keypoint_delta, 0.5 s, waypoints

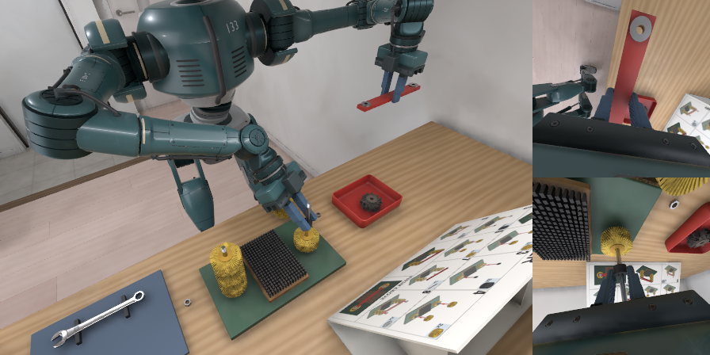R 62 462 376, 55 75 -37, 55 2 84, 21. L 321 344 706, 0 100 1, 53 1 -85, 28. Base. Camera 571, -4 66 75, 100 6 0

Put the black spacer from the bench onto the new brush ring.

R499535500511500516490500482 L500499500485501523514501477 B500500500
